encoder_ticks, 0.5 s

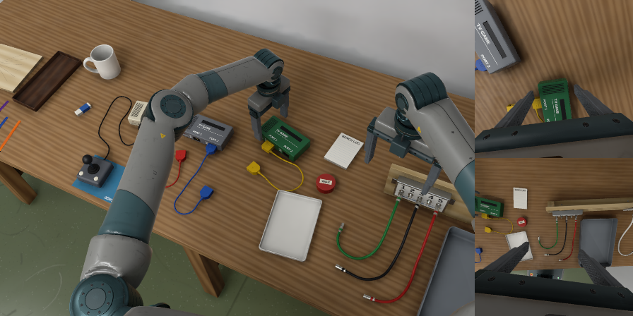R joints 106 12 -91 71 -76 97 -120, 678 -22 1106, 0 0 -100, 0 -100 0, 128. L joints 94 32 -122 48 113 -71 96, 775 409 846, 0 0 -100, 99 -10 0, 104. Torso joints 685. Camera 68 -187 2090, 37 41 -84, 62 -78 -10
3253,2184,1017,2861,1181,3156,687,128,3116,2410,662,2597,3335,1245,3137,104,685

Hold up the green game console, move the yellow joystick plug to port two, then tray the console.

3253,2184,1017,2862,1181,3156,687,128,3082,2404,672,2579,3325,1266,3131,104,685
